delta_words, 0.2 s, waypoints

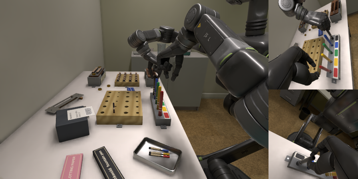R 118 256 800, 0 100 0, 99 0 -14, 5, tips 16 33 125, 16 61 126, 7 45 62, -10 42 56, -22 42 51. L 140 179 561, 0 100 0, 57 0 -82, 6, tips 15 -32 125, 15 -61 125, 7 -44 75, -9 -41 66, -21 -39 60. Base. Camera 402, 0 39 92, 100 -1 0

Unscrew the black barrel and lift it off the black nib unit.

R right 1 away 1 cw 29 open 3t500498500i500503500m500500500r500501500l500500500 L away 1t500500500i500500500m499500499r500500500l500500500 B500500500
